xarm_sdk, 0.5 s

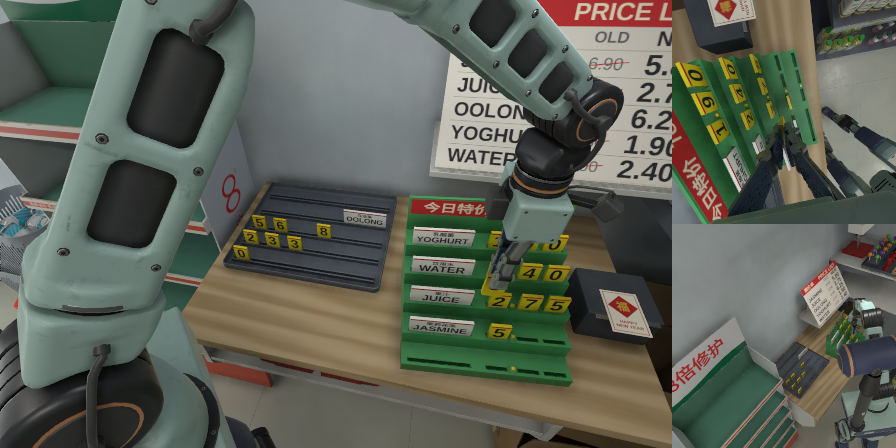R 544 -48 199, 0 1 -100, -66 -75 0, 5. Base. Camera 155 -230 658, 36 64 -68, 85 -53 -5
arm.set_servo_cartesian([544.4, -48.3, 198.5, -179.7, 0.4, -41.2])
arm.set_gripper_position(30)
base.move(0.0, 0.0, 0.0)

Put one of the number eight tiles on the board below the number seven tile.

arm.set_servo_cartesian([587.3, -114.7, 128.6, -179.6, -0.1, -40.0])
arm.set_gripper_position(0)
